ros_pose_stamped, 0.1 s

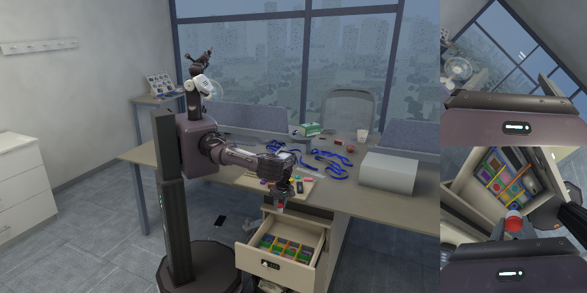R 365 -287 307, -1 14 -99, -100 0 1, 36. L 295 440 999, 56 77 30, 46 -60 65, 110. Base. Camera -390 -1376 1179, 35 86 -38, 92 -40 -5
right_pose: {position: {x: 0.3650, y: -0.2871, z: 0.3070}, orientation: {x: -0.704, y: 0.707, z: 0.054, w: 0.049}}
right_gripper: {position: 0.0361}
left_pose: {position: {x: 0.2949, y: 0.4402, z: 0.9992}, orientation: {x: -0.391, y: -0.442, z: -0.804, w: 0.074}}
left_gripper: {position: 0.1100}
base: {forward: 0.0000, left: 0.0000, turn_left: 0.000}

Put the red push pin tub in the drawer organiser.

right_pose: {position: {x: 0.3670, y: -0.2988, z: 0.2574}, orientation: {x: -0.692, y: 0.719, z: 0.048, w: 0.052}}
right_gripper: {position: 0.0336}
left_pose: {position: {x: 0.2951, y: 0.4403, z: 0.9991}, orientation: {x: -0.391, y: -0.443, z: -0.804, w: 0.073}}
